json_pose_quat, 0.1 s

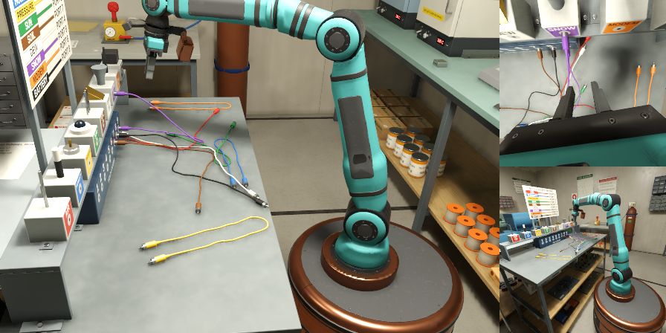R 760 -290 1024, 21 4 -98, 19 -98 1, 31. Base. Camera 594 1147 1521, -10 -86 -51, -99 10 4
{"arm": {"position": [0.760, -0.290, 1.024], "rotation": [0.007, -0.990, -0.097, -0.107], "gripper": 0.031}, "base": [0.000, 0.000, 0.000]}

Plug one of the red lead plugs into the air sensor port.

{"arm": {"position": [0.702, -0.338, 0.998], "rotation": [-0.004, -0.977, -0.213, 0.015]}}
